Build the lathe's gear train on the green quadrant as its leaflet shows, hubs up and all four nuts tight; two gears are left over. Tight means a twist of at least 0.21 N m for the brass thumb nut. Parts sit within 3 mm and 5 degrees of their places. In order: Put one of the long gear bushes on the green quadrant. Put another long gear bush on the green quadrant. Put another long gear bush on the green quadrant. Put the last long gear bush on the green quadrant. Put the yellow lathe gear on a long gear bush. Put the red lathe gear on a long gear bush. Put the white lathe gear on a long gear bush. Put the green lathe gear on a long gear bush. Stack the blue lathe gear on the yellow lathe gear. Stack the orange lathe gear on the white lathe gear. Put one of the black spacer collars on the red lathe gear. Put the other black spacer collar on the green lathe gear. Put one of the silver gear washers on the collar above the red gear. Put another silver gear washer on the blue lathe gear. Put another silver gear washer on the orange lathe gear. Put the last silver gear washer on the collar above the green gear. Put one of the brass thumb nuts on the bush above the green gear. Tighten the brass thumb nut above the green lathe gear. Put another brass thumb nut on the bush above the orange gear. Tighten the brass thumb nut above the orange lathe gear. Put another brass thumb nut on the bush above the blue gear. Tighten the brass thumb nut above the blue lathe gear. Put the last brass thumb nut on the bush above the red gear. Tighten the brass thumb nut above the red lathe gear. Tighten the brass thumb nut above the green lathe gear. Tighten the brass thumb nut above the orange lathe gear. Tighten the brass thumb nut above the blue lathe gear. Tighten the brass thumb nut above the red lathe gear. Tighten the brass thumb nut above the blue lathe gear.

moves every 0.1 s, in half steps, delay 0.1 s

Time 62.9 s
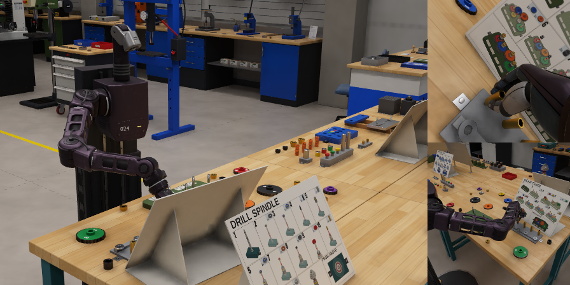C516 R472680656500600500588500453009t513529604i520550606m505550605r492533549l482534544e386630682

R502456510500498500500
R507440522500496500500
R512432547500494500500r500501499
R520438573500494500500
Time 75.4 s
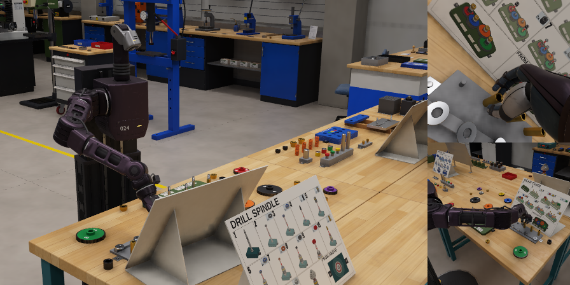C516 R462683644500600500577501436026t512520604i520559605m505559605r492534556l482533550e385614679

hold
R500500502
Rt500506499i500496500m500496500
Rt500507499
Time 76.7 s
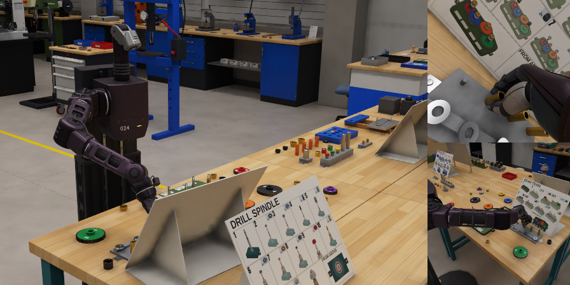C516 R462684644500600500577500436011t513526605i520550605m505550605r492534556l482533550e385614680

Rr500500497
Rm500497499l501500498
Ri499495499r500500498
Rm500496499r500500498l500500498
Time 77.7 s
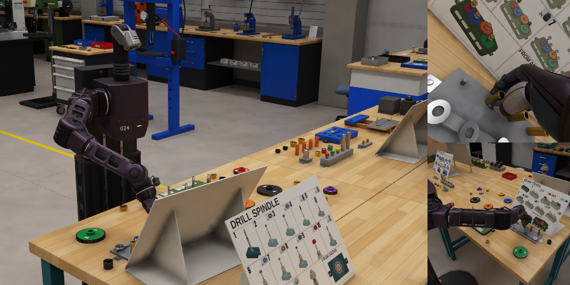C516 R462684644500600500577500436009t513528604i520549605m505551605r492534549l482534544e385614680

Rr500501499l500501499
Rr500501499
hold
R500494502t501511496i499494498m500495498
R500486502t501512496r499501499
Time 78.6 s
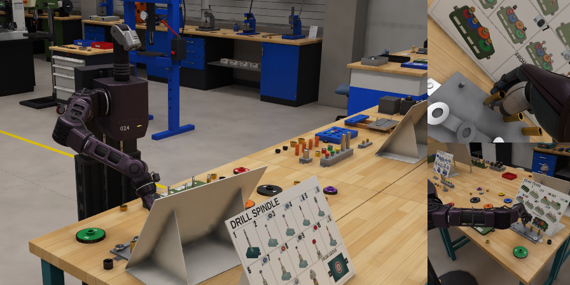C516 R462680644500600500577500436009t513529604i521549605m505550605r491536547l482535543e385612679

R502462508500496500500
R503446516500494500500
R506436536500492500500
R511436561500490500500
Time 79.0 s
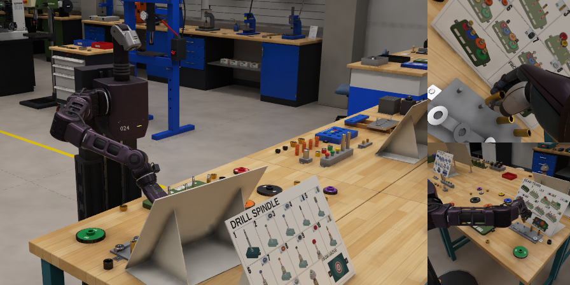C516 R463670647500600500579500439009t513529604i521549605m505550605r491536547l482535543e382607679

R516446585500488500500
R521464601500488500500
R523478607500488500500e506476502
R523486607500488500500
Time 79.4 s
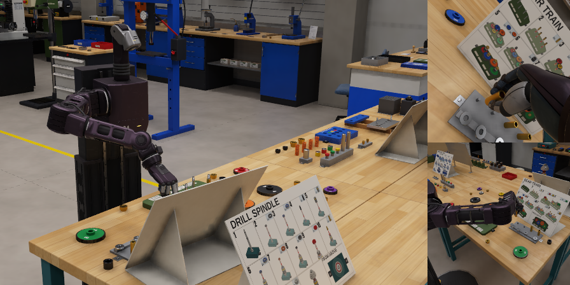C516 R466662663500600500583500445009t513529604i521549605m505550605r491536547l482535543e381602679

R523488609500488502500
R521488609502488502500
R523488609502488500500
R523488607500488500500
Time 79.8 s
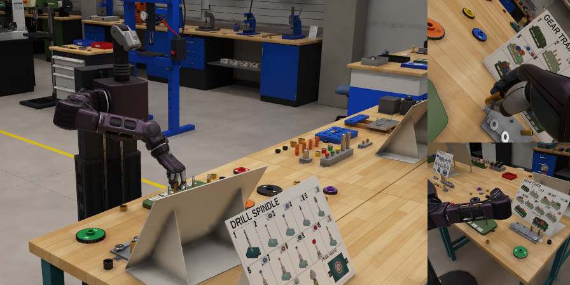C516 R471659685500600500588500452009t513529604i521549605m505550605r491536547l482535543e385599680

R523488609500488500500
R523486609500486500500
R521488609500488500500
R521488609500488500500
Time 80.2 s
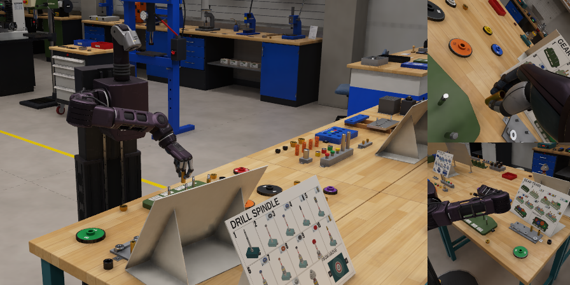C516 R475657707500600499592500460009t513529604i521549605m505550605r491536547l482535543e395598681

R521488609502488500500
R523490609502488500500
R521496601500488500500
R520506593500488500500e572488540
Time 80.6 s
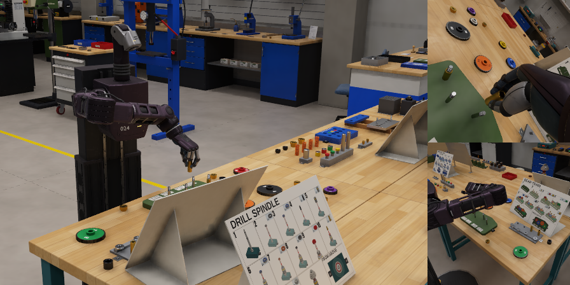C516 R480655729500600500595500467009t513529604i521549605m505550605r491536547l482535543e410597686

R513516569500492500500e556484535
R508524542500494500500e537490524
R503522518e517502511
R500512504t502511497i498494498
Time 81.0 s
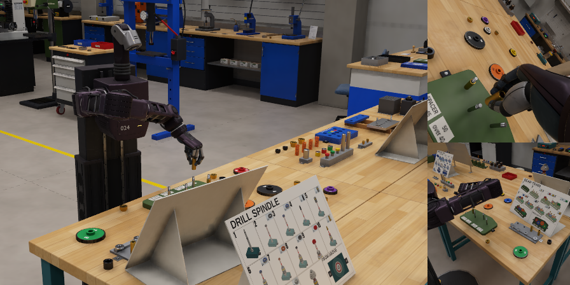C516 R482659741500600499596500473009t513529604i521549605m505550605r491536547l482535543e423595693

hold
R500500502
hold
hold
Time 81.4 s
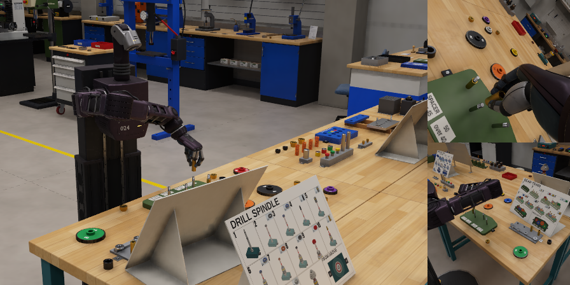C516 R482659741500600500596500473009t513529604i520550605m505550605r491536547l482535543e423595693

R500504502
R498508502
R498510502
R498510502
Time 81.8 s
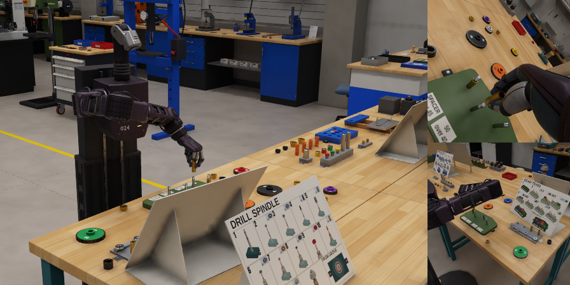C516 R482661741500600500596500473009t513529604i520550605m505550605r491536547l482535543e423596693

R500510502
R500510502
R500510502
R498512502
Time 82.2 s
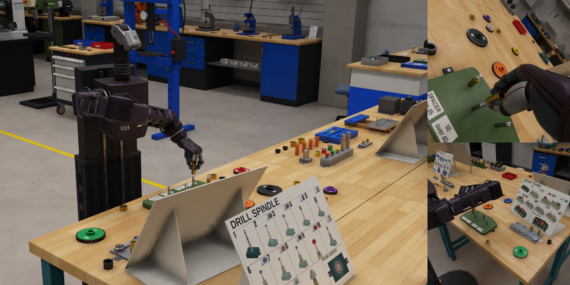C516 R482663741500600500596500473009t513529604i520550605m505550605r491536547l482535543e423598693

R498512502
R500510502
R500510502
R500512502
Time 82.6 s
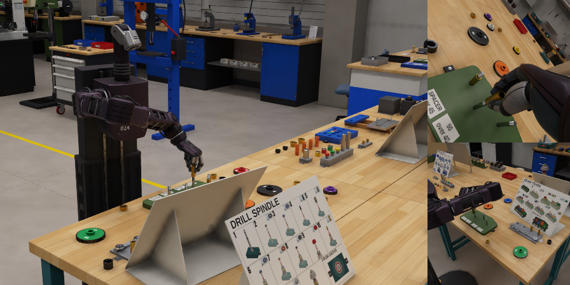C516 R482665741500600500596500473009t513529604i520550605m505550605r491536547l482535543e423599693

R500512502
R500510502
R500510502
R500512502
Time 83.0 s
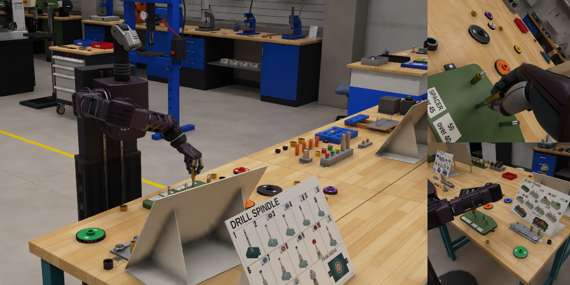C516 R482668741500600500596500473009t513529604i520550605m505550605r491536547l482535543e424602693

R500512502
R500512502
R500512502
R500512502
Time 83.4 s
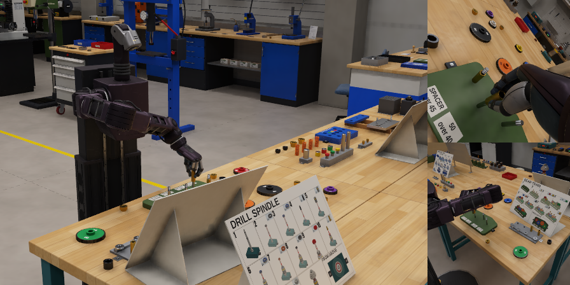C516 R482670741500600500596500473009t513529604i520550605m505550605r491536547l482535543e424603693

R502510502
R502510502
R500510502
R500512504
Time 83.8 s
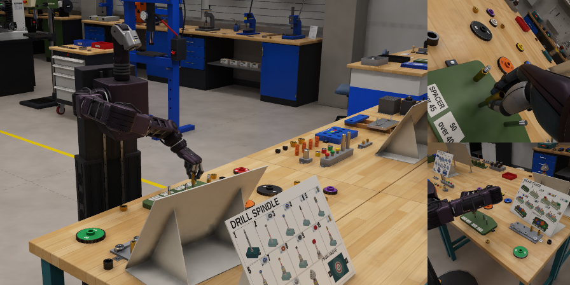C516 R482673741500600500596500473009t513528605i520549605m505550605r491536547l482535543e424605693

R500512504
R500512502
R500510502
R500510502
